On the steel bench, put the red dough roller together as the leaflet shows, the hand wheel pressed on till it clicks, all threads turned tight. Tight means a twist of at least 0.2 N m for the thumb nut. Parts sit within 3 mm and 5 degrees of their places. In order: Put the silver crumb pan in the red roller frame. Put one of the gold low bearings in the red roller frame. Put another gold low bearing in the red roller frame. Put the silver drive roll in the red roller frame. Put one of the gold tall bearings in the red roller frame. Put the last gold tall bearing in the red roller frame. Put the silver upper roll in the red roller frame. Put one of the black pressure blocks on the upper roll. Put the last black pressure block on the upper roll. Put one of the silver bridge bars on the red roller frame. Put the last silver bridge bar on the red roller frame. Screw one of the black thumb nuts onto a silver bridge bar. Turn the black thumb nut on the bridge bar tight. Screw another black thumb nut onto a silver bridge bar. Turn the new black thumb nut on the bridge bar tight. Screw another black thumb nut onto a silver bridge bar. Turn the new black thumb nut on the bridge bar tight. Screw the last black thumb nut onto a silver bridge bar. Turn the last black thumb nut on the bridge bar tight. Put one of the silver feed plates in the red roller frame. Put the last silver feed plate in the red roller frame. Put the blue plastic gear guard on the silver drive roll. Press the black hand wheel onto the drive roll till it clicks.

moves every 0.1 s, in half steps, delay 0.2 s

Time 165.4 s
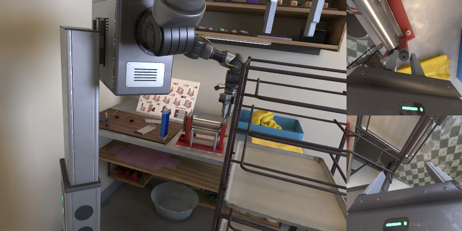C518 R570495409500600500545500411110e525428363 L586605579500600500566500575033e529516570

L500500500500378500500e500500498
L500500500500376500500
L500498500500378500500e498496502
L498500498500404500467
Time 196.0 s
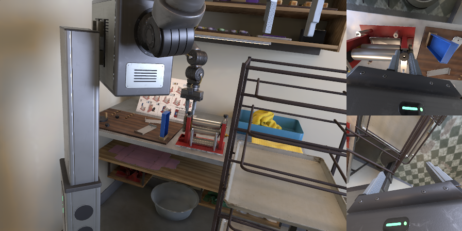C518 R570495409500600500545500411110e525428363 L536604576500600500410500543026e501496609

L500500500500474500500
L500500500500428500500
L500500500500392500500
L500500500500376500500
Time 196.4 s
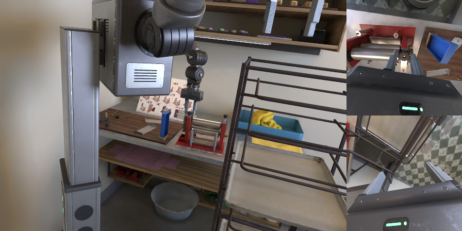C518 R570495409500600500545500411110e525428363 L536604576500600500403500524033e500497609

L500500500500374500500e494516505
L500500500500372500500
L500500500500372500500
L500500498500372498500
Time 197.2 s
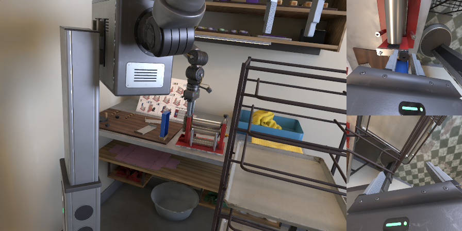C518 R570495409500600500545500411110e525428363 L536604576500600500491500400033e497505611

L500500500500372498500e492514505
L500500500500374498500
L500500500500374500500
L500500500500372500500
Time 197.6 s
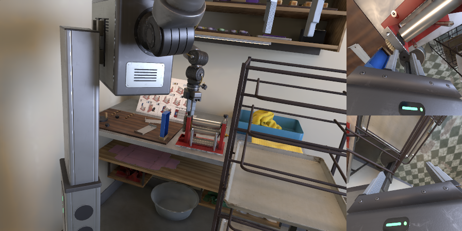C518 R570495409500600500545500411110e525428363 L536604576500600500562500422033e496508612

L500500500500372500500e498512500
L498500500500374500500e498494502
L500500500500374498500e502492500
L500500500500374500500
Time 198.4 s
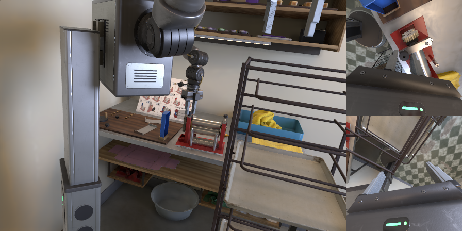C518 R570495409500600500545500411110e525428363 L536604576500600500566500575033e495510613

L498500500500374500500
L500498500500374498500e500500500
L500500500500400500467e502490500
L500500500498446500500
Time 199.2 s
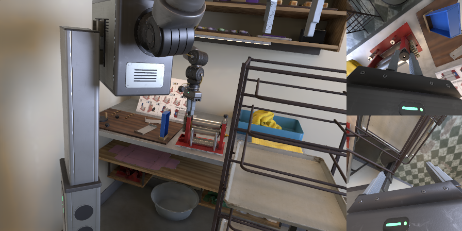C518 R570495409500600500545500411110e525428363 L536604576500600500453500588024e495510613

hold
L500500500500500500500
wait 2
L500500500500548500500
L500500500500596500500e506486497
L500500500500622500500
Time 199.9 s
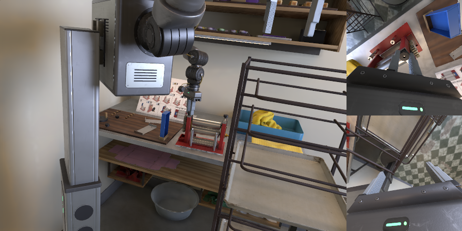C518 R570495409500600500545500411110e525428363 L536604576500600500462500592024e495510613

L500500500500626500500e510478495
L500500500502628500500
L500500500502628500500
L500500500502628500500
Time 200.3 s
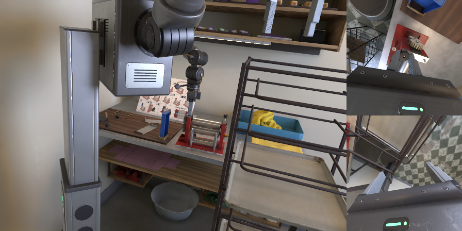C518 R570495409500600500545500411110e525428363 L536604576500600500544500590024e496506612

L500500500502628500500e511480493
L500500500502628500500
L500500500502626500500
L500500500502626500500e509480493
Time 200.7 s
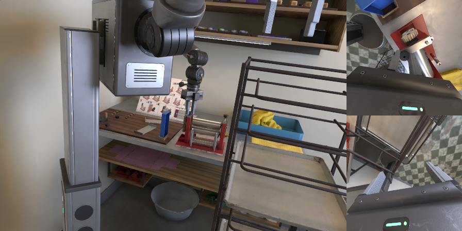C518 R570495409500600500545500411110e525428363 L536604576500600500597500524024e498503611

L500500500500626500500
L500500500500626500500
L500500500500626500500
L500500500502628500500e504496498
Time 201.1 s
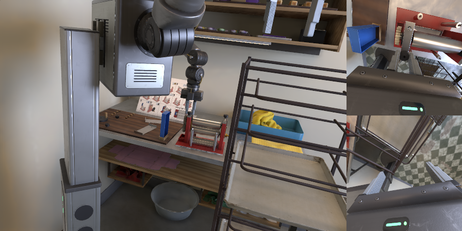C518 R570495409500600500545500411110e525428364 L536604576500600500587500450024e499500610

L500500500502628500500
L502500500502628500500e498506502
L502500500502628500500
L502500500502626500500
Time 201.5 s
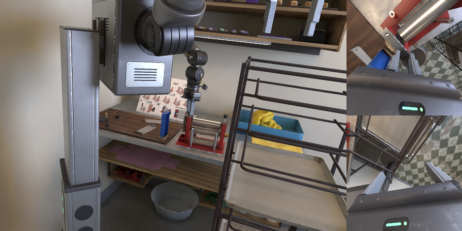C518 R570495409500600500545500411110e525428363 L536604576500600500507500400024e500499610

L502500500502628500500e504496498
L502500500502628500500e500506500
L502500500502626500500
L500500500500626500500e500500500
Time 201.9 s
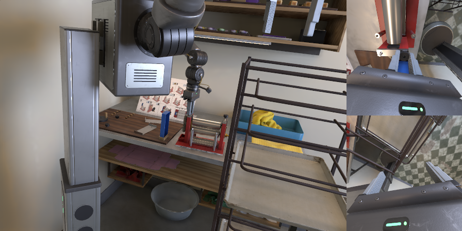C518 R570495410500600500545500411110e525428363 L536604576500600500428500430024e500499610

Re498498500 L500500500500628500500e500500500
L500500500500628500500
L500500498500620500500
L500500498500580500500
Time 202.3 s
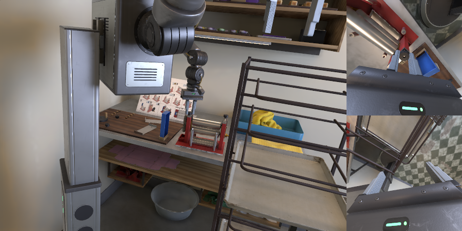C518 R570496409500600500545500411110e525428363 L536604576500600500400500510024e500499610

hold
hold
hold
L500500500500500500510
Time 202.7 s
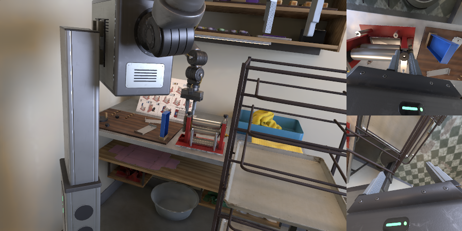C518 R570495410500600500545500411110e524428363 L536604576500600500410500544024e500497609

L500500500500500500509
hold
hold
L500500500500492500500
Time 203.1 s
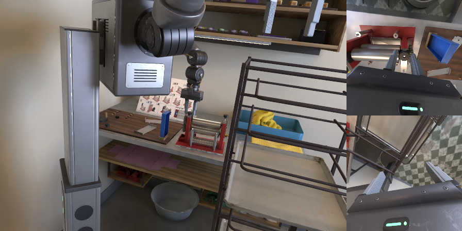C518 R570495409500600500545500411110e524428363 L536604576500600500410500544033e500498609

L500500500500452500500
L500500500500410500500
L498500500500384500500
L498500500500378500500e493514507
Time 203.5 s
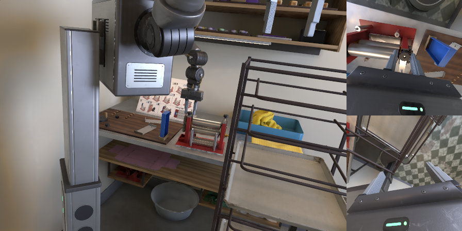C518 R570495409500600500545500411110e525428363 L536604576500600500400500505033e500499610

L500500500500378500500
L500500500500378500500
L500500500500378500500
L500500500500376498500
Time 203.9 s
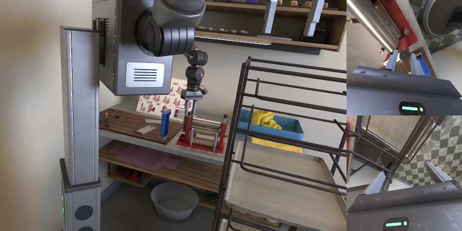C518 R570495409500600500545500411110e525428363 L536604576500600500429500429033e498502611

L500500500500378498500e494512505
L500500500500378500500
L500500500500380500500
L500498500500378500500
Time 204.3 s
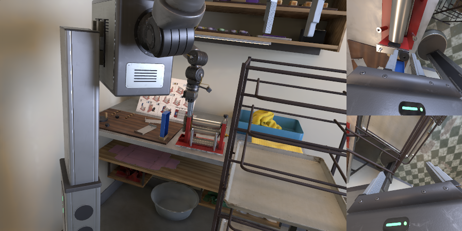C518 R570495409500600500545500411110e524429364 L536604576500600500505500400033e497506612

L500500500500378500500
L500500500500378500500
L498502500500378500500e494512503
L500500500500378498500
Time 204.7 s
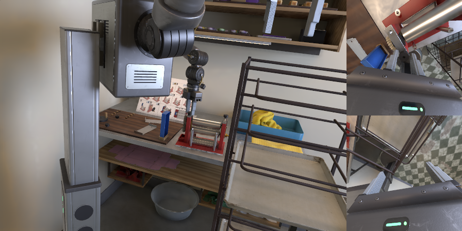C518 R570495409500600500545500411110e524429364 L536604576500600500571500429033e495510612

L500500500500378498500e500496500
L500500500500378500500
L502498500498378500500e500500500
L500500498498376500500e496504502
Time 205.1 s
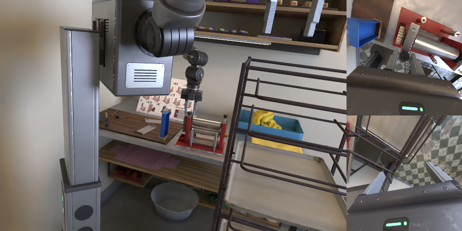C518 R570495409500600500545500411110e525428363 L536604576500600500599500515033e495510613

L500500500500376500500e502490500
L500500500500378500500
L500500500500380500500
L498500500500386500467e496502502
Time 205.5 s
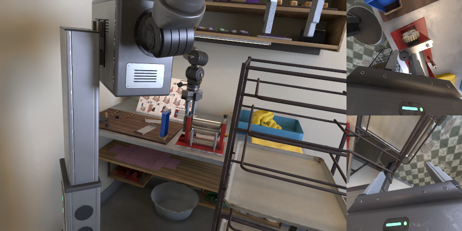C518 R570495409500600500545500411110e524428364 L536604576500600500554500584033e495510613

L500500500500424500500
hold
hold
hold
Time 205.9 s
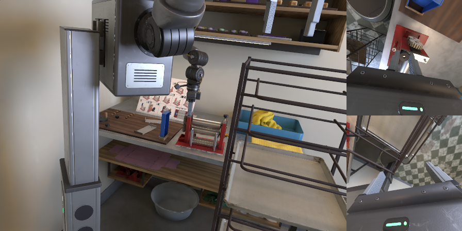C518 R570495409500600500545500411110e524428363 L536604576500600500513500599024e495511613

L502500500500500498500
hold
hold
L500500500500544500500
L500500500500588500500e506484497
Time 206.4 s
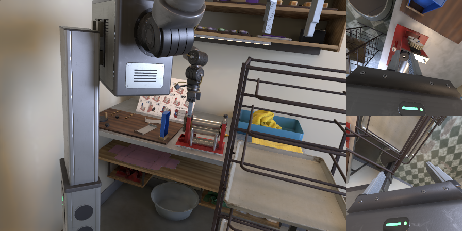C518 R570495409500600500545500411110e524428363 L536604576500600500515500599024e495511613

L502500500500612500500
L502500500500612500500
L500500500500614500500
L500500500502616500500e511482493
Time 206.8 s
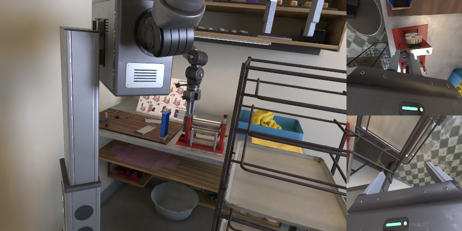C518 R570495409500600500545500411110e525428363 L536604576500600500571500570024e496508612

L500500500502616500500
L500500500502616500500
L500500500500616500500
L500500500500616500500e507480493
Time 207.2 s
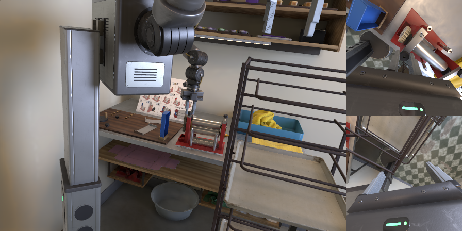C518 R570495409500600500545500411110e525428363 L536604576500600500599500488024e497505612

L500500500502614500500
L500500500502614500500
L500500500502614502500
L500500500502614502500
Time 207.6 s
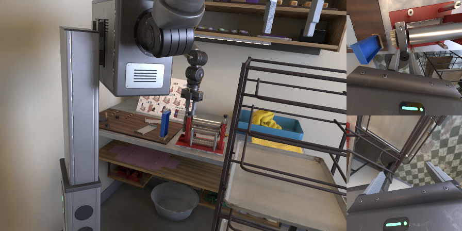C518 R570495409500600500545500411110e524428364 L536604576501600500569500428024e498501611

L500500500502614502500e511482491
L500500500500614500500e502496498
Re502498498 L500500500502616500500
L500500500502608500500
